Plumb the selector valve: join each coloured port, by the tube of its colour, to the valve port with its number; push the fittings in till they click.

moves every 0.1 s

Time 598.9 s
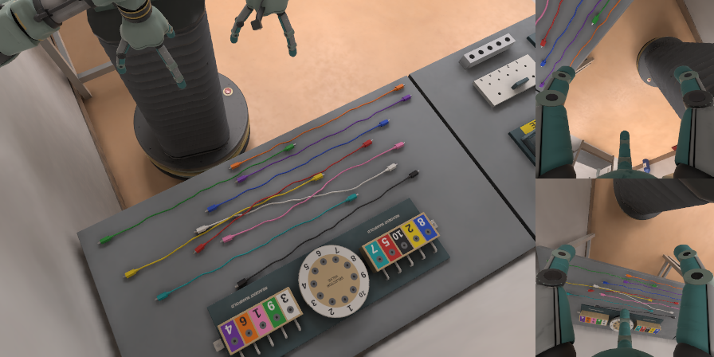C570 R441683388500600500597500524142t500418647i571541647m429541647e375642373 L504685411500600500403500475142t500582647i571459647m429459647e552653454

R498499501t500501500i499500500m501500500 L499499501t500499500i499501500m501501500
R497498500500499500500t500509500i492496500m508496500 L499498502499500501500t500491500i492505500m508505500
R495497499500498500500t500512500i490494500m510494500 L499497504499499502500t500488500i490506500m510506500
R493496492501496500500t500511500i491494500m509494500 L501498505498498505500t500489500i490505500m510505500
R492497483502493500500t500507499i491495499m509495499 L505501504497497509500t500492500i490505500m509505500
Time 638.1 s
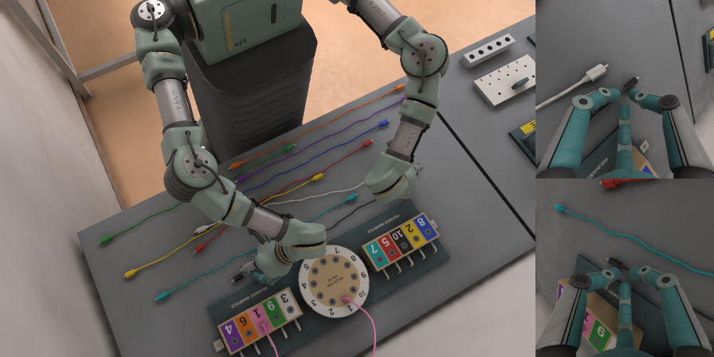C570 R493754280448584484581554523015t500484646i514507646m486508646e464678319 L600754343551579533567439543016t500516647i514492647m486492647e588674383

hold
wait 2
R499497502500498501500
R499495503499495501500
R498492503499490502500
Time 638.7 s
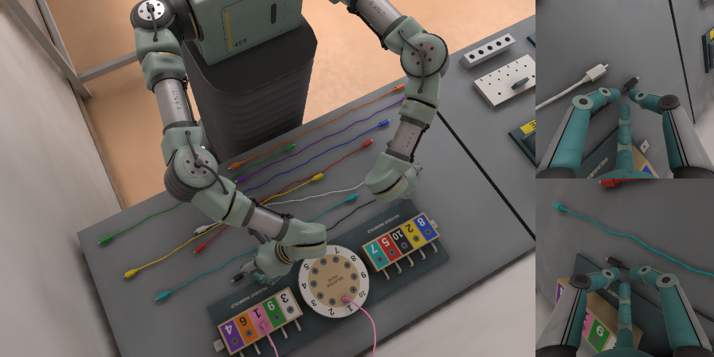C570 R493753280448584484580555524015t500484646i514507646m486508646e464678319 L600754343551579533567439543016t500516647i514492647m486492647e588674383

R498491504498486503500
R497493505498482504500
R498497505498481505500
R497501505498482505500
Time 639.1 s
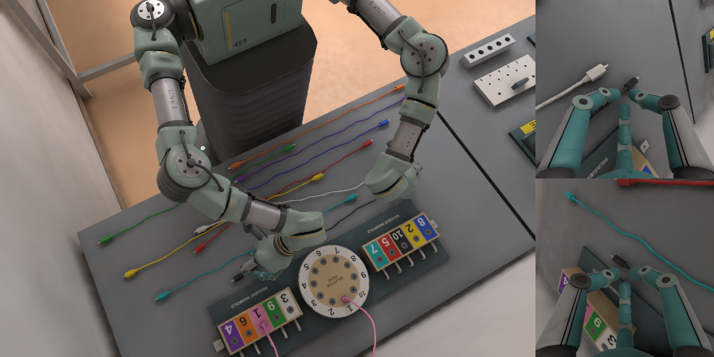C570 R492752281448581473573558536015t500484646i514507646m486508646e461676318 L600754343551579533567439543016t500516647i514492647m486492647e588674383

R498504504498485504500
R498505504499488503500
R499505503499492502500
hold
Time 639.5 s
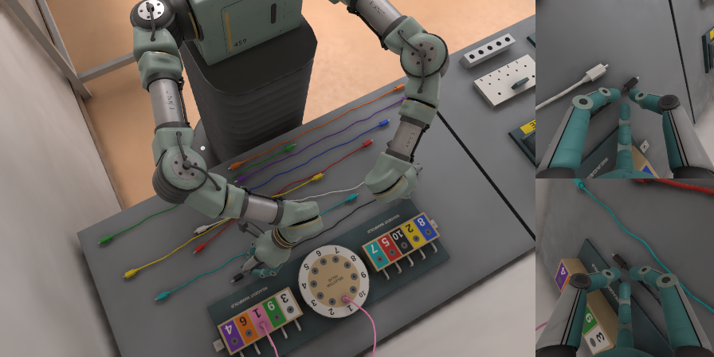C570 R492753281450579465565561545015t500484646i514507646m486508646e459677318 L600754343551579533567439543016t500516647i514492647m486492647e588674383

hold
hold
hold
R495499500500497500500 L504499504500501500500
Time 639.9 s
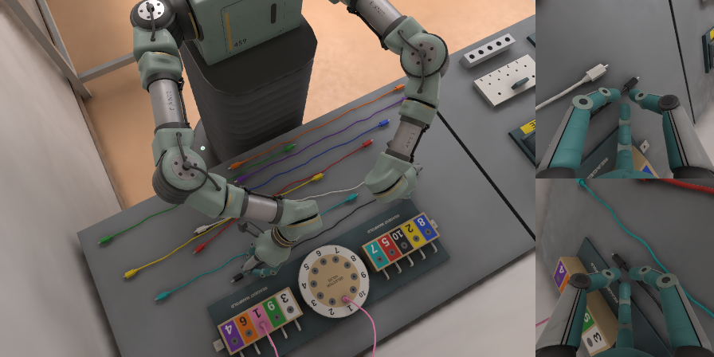C570 R492754282450579464564562546015t500484646i514507646m486508646e459678318 L600754343551579533567439543016t500516647i514492647m486492647e588674383

R490501499500494499500 L508501508500502500500
R485505498500491499500 L513506511
R484510497500490499500 L515510512500502499500
R487512498500492500500 L512513510
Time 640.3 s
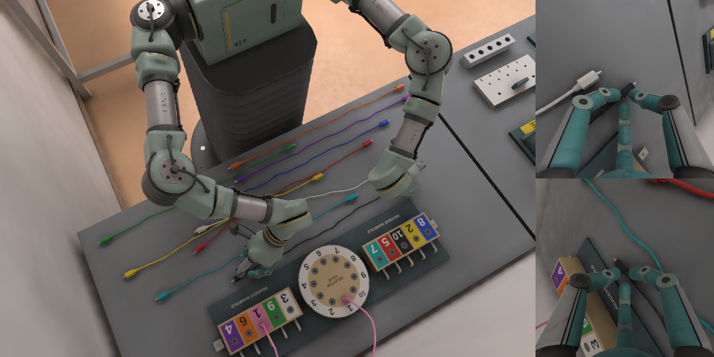C570 R488756280454579460560561551015t500484646i514507646m486508646e453678317 L604756345552579532567439541016t500516647i514492647m486492647e591675386

R492512499500495500500 L508512507
R497509500 L504508504500501500500
hold
Ri500502501m500501501
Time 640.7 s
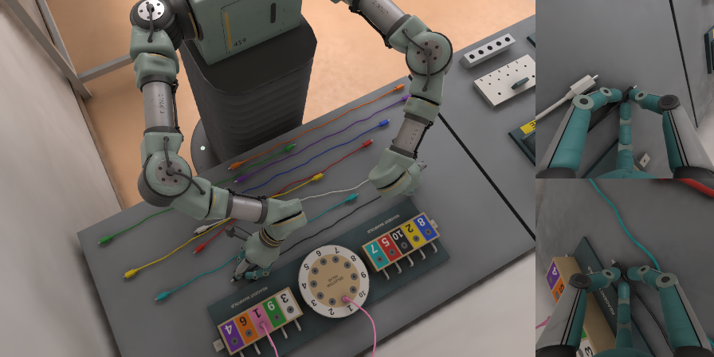C570 R487758280455579458558561553013t500484646i513505645m487506645e451681317 L605758346553579531567438541013t500516647i513494646m487494646e592677386

hold
Ri501504502m499503502 Li501497502m499497501
Rm499504502
Ri501505502 Li490504497m510504497
Ri501506502m498505502 Li481509487m519509487
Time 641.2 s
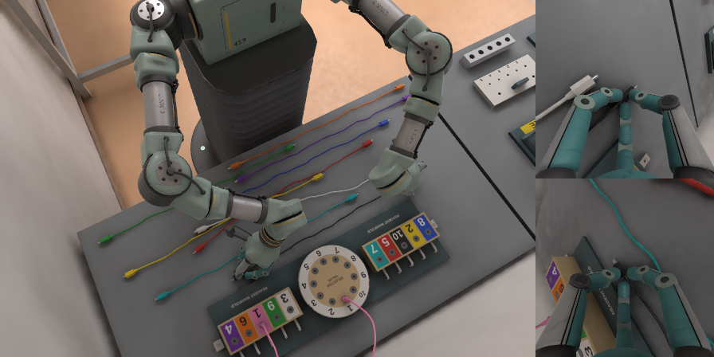C570 R487758280455579458558561553012t500484646i513505646m488505646e451681317 L605758346553579532568438540011t500516647i511495645m489495645e592677386

Li483508489m517508489
Ri501507502m497506502 L500500501t500498499i486505491m513505491
Ri501507503m497507503 Li487503493m512503493
Ri502508503
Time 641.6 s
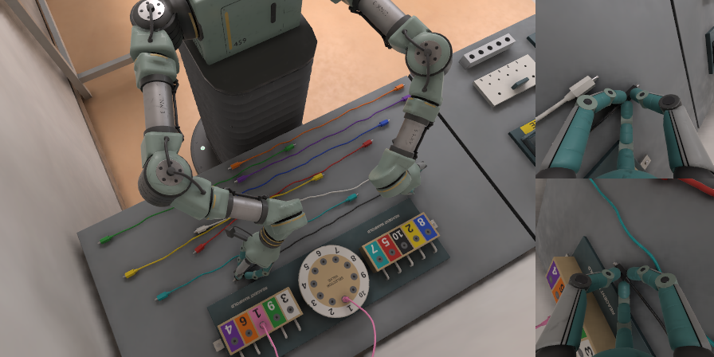C570 R487758280455579458558561553013t500484646i513505646m488506646e451681317 L606759346553579532567438540007t500517647i508499643m491499643e592677386

Rm497507503
Ri502508502m496507503
Ri502509502m496508503
hold
Ri502509503
Rm495508503
Ri502509503
Ri503510503m494508503
Rm494509503
Ri491496498m510494497
Ri482490488m518489488
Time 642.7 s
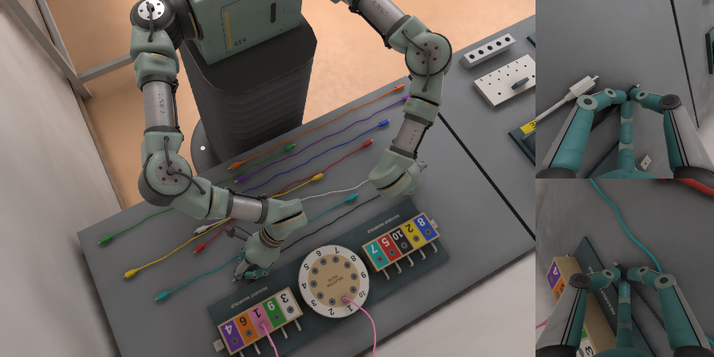C570 R487758280455579458558561553009t500484646i510504646m490504646e451681317 L606759346553579532568438540007t500517647i508499643m491499643e592677386

Ri483491489m518491488
Rt500501500i488496492m514496491
Ri490498494m513499493
Rm512499493
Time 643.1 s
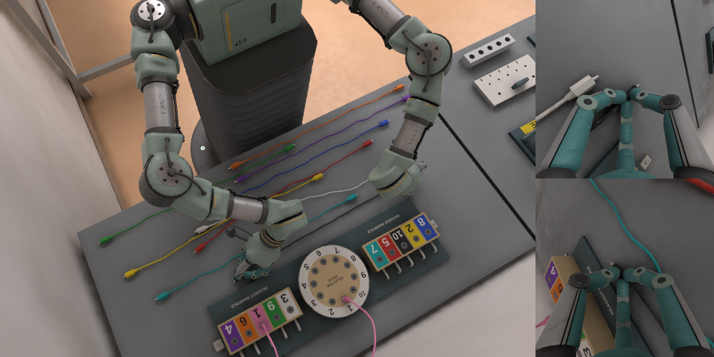C570 R487759280455579458558561553007t500483647i509502644m492501644e451681317 L605759346553579532567438540007t500518647i508499643m491499643e592677386

Ri490498495
hold
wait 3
R498498501 L500498501
R499492502 L499492501
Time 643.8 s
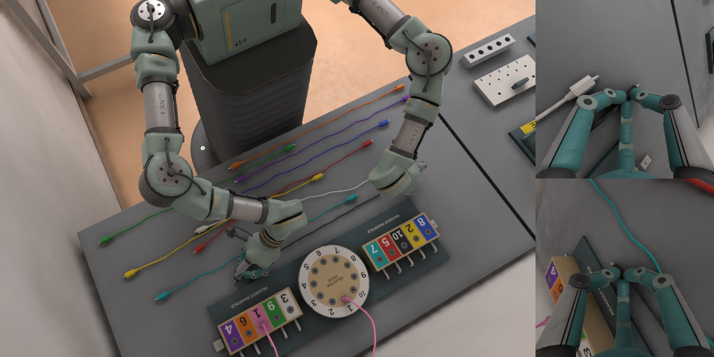C570 R487759280455579458558561553007t500483647i509502644m492502643e451681317 L605759346553579532568438540007t500517647i508499643m491499643e592677386

R501482502501501499500 L498482500499499501500
R505464504501505496500 L495464498498496502500
R509448506501510493500 L492448497495493505500
R513441509501515490500 L490440496493489507500
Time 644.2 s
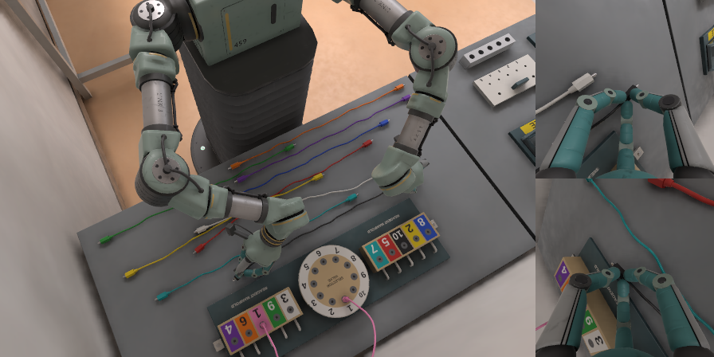C570 R488751280456581460562559552007t500484647i509502644m492502643e450675317 L604751345551580532567440543007t500517647i508499643m491499643e593671387

R514441510502519488500 L490440496491487509500
R515447510503521486500 L490447496490485510500
R515452509503522485500 L491453496489484511500
R515458509503522485500 L491459496489483511500
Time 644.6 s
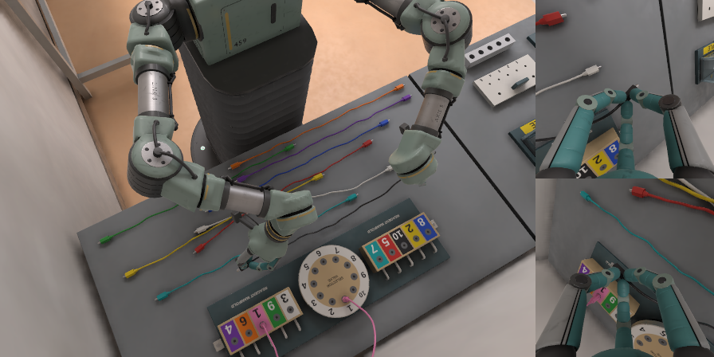C570 R493735283460587471579548538007t500484647i509502644m492502643e450663318 L601735344538588530565452559007t500517647i508499643m491499643e595659391

R514462509503522485500 L492462496489483511500
R514465509503522485500 L492465496489483511500
R514467510503522485500 L491467496489484511500
R514468510503522485500 L491468496489484511500
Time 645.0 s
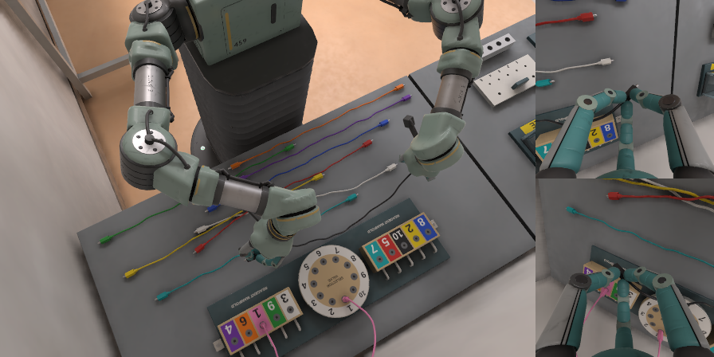C570 R497724286469594482592534519007t500484647i509502644m492502643e449655319 L598724342522594524558467575007t500517647i508499643m491499643e598652396

R514469510503522485500 L491470496490484511500
R514471510503522485500 L491471496490484511500
R515472510502522485500 L490472496489484511500
R516473511502522485500 L490472496489484511500
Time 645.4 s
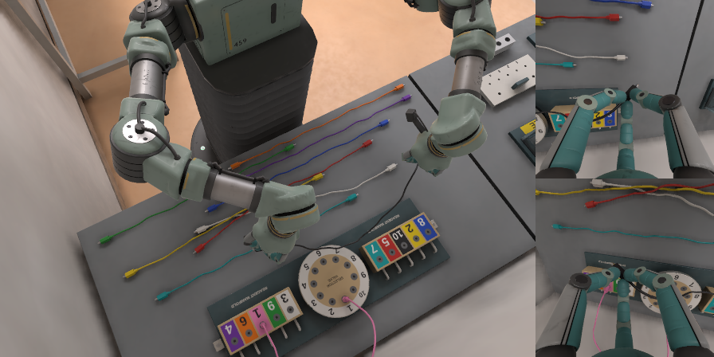C570 R502715289482598491598518498007t500484647i509502644m492502643e447650320 L595715340507598516547482586007t500517647i508499643m491499643e600647400

R516473511502522485500 L489473496489483511500
R517473511503522485500 L489473495489484511500
R518474511503522485500 L489474494488484511500
R520474510502522485500 L488475492488484511500
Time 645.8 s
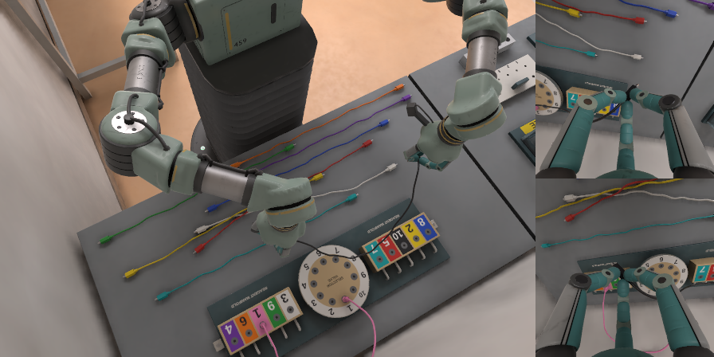C570 R508708292496600496597503475007t500484647i509502644m492502643e445645322 L591708338494600505533498594007t500517647i508499643m491499643e604644406

R521475509501522484500 L489476491487484511500
R524476508500521484500 L489476489487484510500
R525477506499521483500 L490476487486485509500
R529478503498520482500e500492502 L490477483485485508500
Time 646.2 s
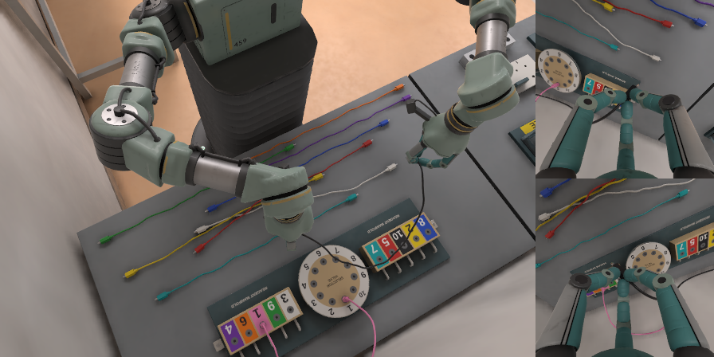C570 R516700295512599496588488453007t500484647i509502644m492502643e443642323 L588701334484598489516513598007t500517647i508499643m491499643e607643411

R532479498497519481500 L492479478483486507500
R536481490494517481500 L495481471481487506500
R540483483491515480500 L499484465479489504500
R543488473488512481500 L503488458477491501500e502509497
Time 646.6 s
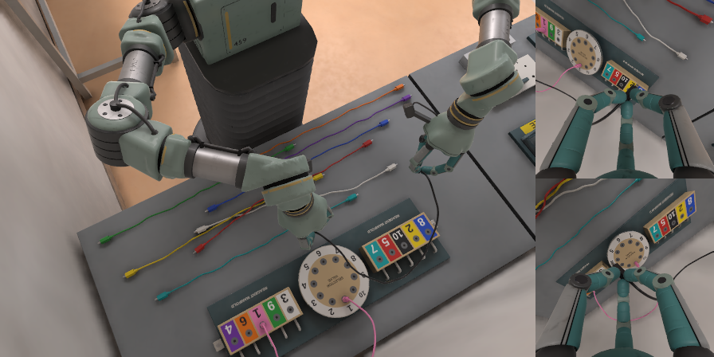C570 R527695292529595487573469439007t500484647i509502644m492502643e443640323 L586695325480593469500532595007t500517647i508499643m491499643e609643414

R546493465485510481500 L507493453476494498500e500511492
R547500458482507482500 L510500449475496494500
R547509454479504483500 L512508447475497492500
R545522454478502485500 L513522448476498491500
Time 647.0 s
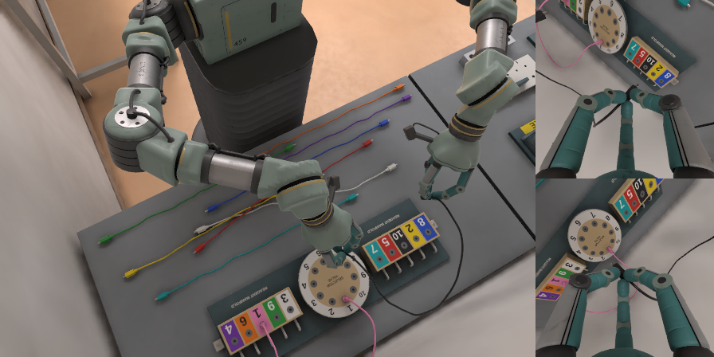C570 R542694280544584469559446440007t500484647i509502644m492502643e449645322 L589694309486583445497555584007t500517647i508499643m491499643e609646412

R540536457479501487500 L513536453477499490500
R532551466482500489500 L509552464481500491500
R523563478486500492500e518548493 L505563476485500492500
R513571491490500495500e513548494 L499570489490501495500
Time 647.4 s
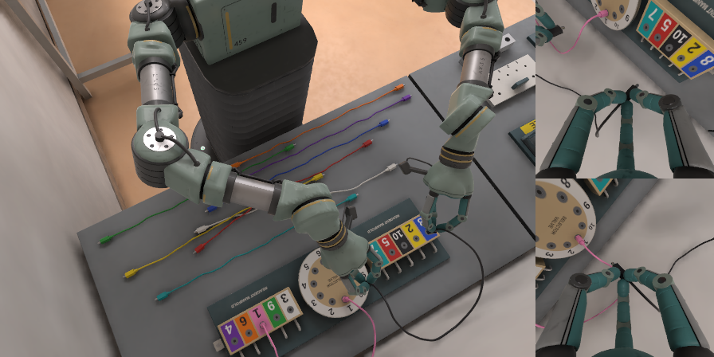C570 R554706267554570453551429451007t500484647i509502644m492502643e455657319 L593707296494570429502571570007t500517647i508499643m491499643e609657407

R505572500493500497500e509548495 L496571498494500497500
R500566506e506545496 L494565505
R497556509e502537498 L494555508498500499500
R496540508e502528499 L495540508
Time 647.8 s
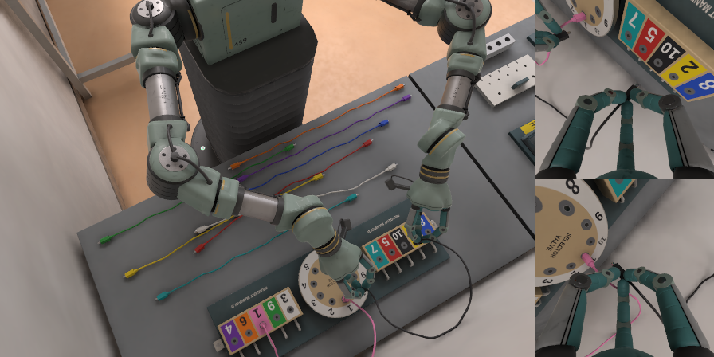C570 R555727267555566449549425455007t500484647i509502644m492502643e457670318 L592727295496567426504575567007t500517647i508499643m491499643e610669406

R496527507 L496527507
R498515505 L497514505
L498506503
hold
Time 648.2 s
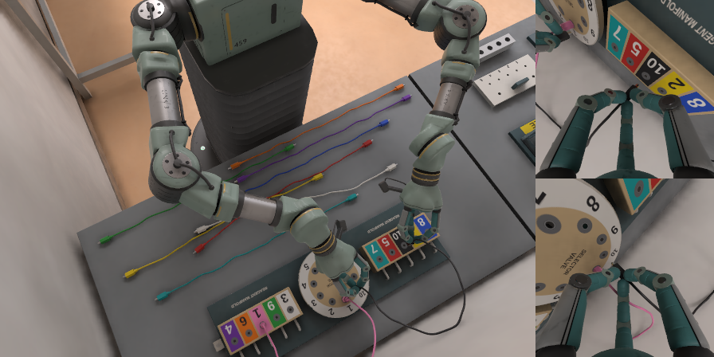C570 R554735268555566449549425456007t500484647i509502644m492502643e457675318 L592735296496566425504575566007t500517647i508499643m491499643e611675406

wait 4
R498498501
L498498502
hold
R498499502
hold
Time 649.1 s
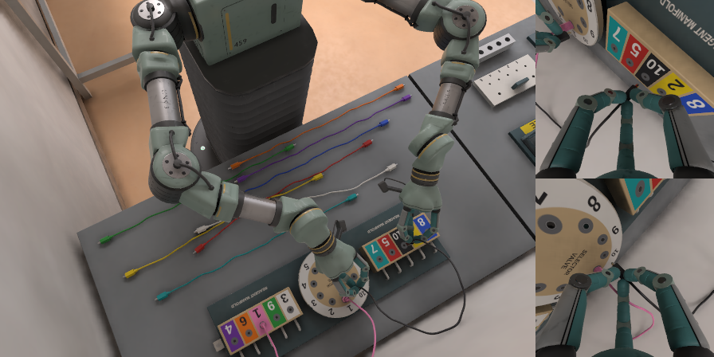C570 R554735268555566449549425456007t500484647i509502644m492502643e456675318 L591735296496566425504575566007t500517647i508499643m491499643e611675406

L498499501
hold
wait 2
R499500501 L499501501
R499503501 L499503501501499500500
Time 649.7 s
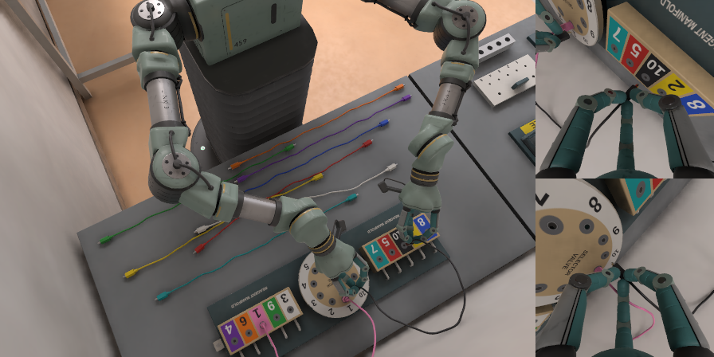C570 R554735268555566449549425456007t500484647i509502644m492502643e456675318 L591735296496566425504575566007t500517647i508499643m491499643e611675406

R499506501500499499500 L499506501e495501492
R499508501 L498508501
R499508501 L498509502501499500500
R499508501 L498509502
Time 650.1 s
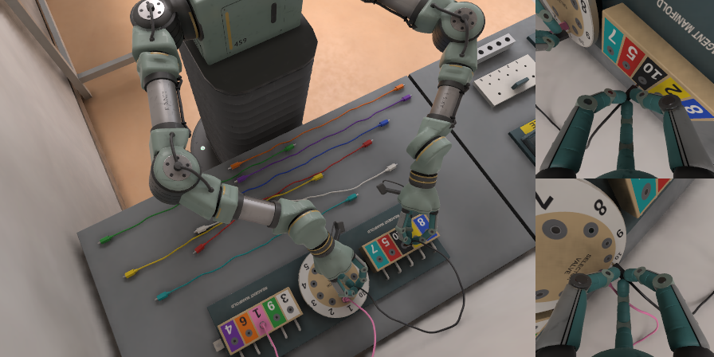C570 R554738268556566449549424456007t500484647i509502644m492502643e456677318 L591738296496567426503574567007t500517647i508499643m491499643e610675405

R499507502 L498508502
R500506502 L499506501
R499505502 L498505501
R499505502 L498505501
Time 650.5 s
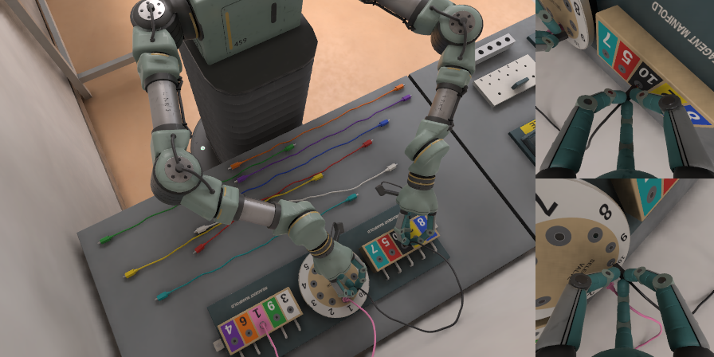C570 R554740268556565450548424456007t500484647i509502644m492502643e457679318 L591740296497567426503574567007t500517647i508499643m491499643e610677405

R499505501 L498505502
R499506501 L499507502
R498507501 L499507502
R498508502 L499508502
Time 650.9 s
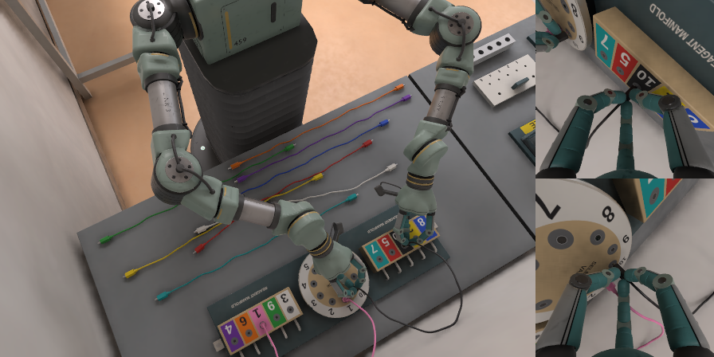C570 R554741268557565449548424456007t500484647i509503644m492503644e457680318 L591741296497567426503574567007t500516647i508498644m491498643e610678405

L499507502
hold
hold
hold
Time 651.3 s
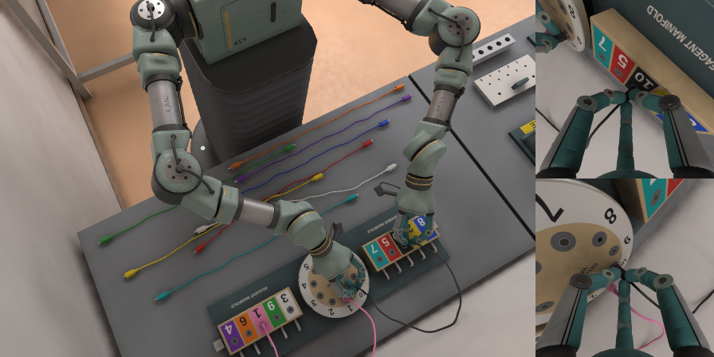C570 R554742269557565449548424456007t500485647i509504644m492504644e457681318 L591742297497567426503574567007t500516647i508498644m491497644e610679405

hold
R497509502 L499507503
R497513503 L499510504
R496516503 L499513505
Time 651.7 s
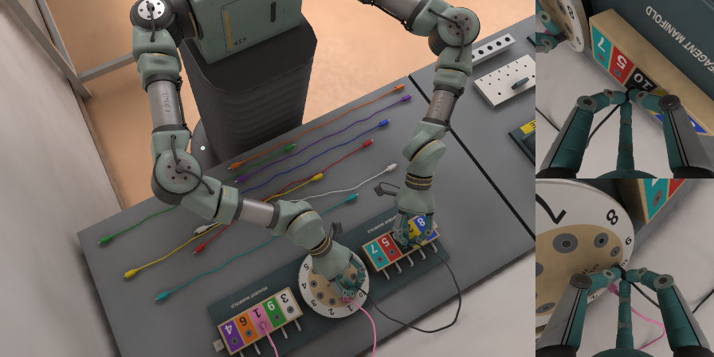C570 R554742269557565449548424457007t500485647i509505644m492505644e456681318 L591743297497567425503575566007t500515646i508497644m491497644e610680405

R496517503 L499515505
R496515502 L499516505
R496516503 L500517504
R497515502
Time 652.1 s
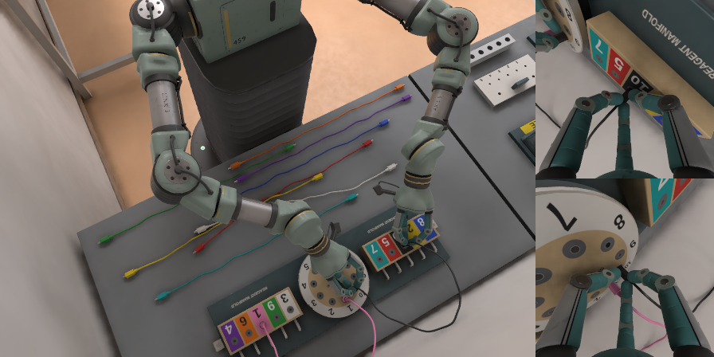C570 R553744269557564449547423457010t500485647i509508645m492508644e456683318 L591744298497566425503575566009t500515646i507493644m490493644e610681406

hold
R499509500 L500511501
R501504499 L499506499
R502500498 L499501498
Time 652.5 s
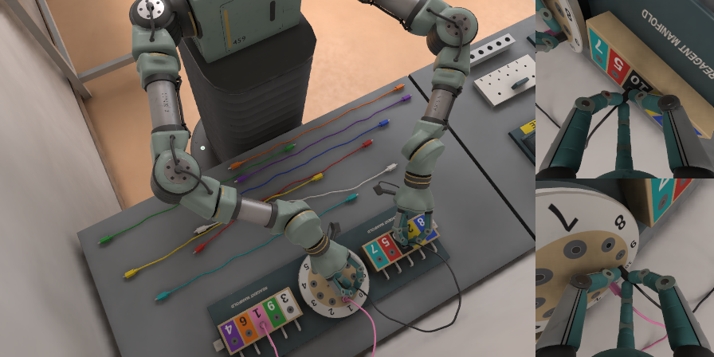C570 R553744269557564449548423457010t500485647i509508645m491508644e456684318 L591744298497566425503575566009t500515646i508493644m490493644e610681406

R502496498 L499497497
R501494498 L499495498
R500493499 L499494498
R500494500
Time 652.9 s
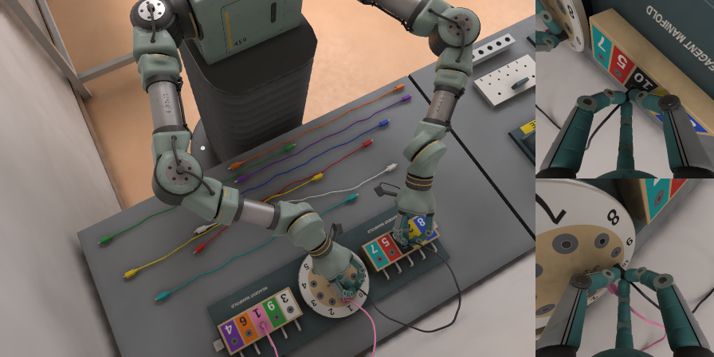C570 R554743268556565450548424456007t500484647i509503644m492503643e457682318 L591743297496567426503574567006t500516646i508498643m491498643e610679405

hold
L499496501
L499496501500500500500
Rt500502499 Lt500497499i487502493
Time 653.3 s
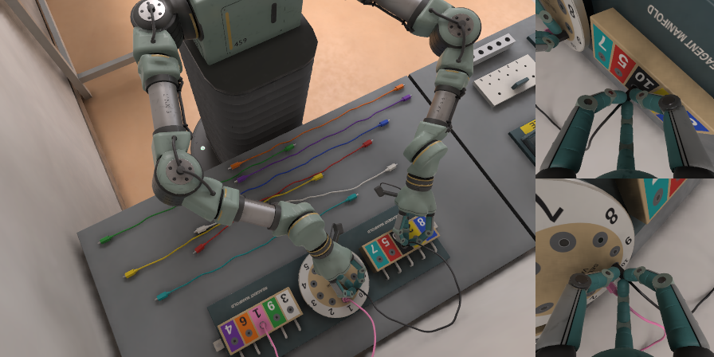C570 R554742268556566450549425456007t500483647i509501644m492502643e457681318 L591742296496568426503574568007t500517647i508499643m491499643e610679405

Lm512502493
Ri488497493
Ri486496492
Rt500502499i505507503m494507504 Lt500499500i506492504m495493504
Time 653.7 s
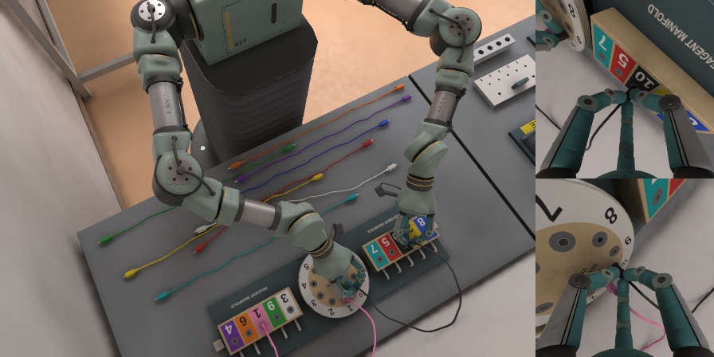C570 R554742268556566450549425456007t500483647i509501644m492502643e457681318 L591742296496568426503574568007t500517647i508499643m491499643e610678405

Ri506508504m493508505 Lt500498500i507491505m494492505
Ri507509504m492509505 L498498502i508490505m494491505
Ri503505502 Lt500498499i504496501m497496501
R498499502i500501500 L498500502i500501499m500500499
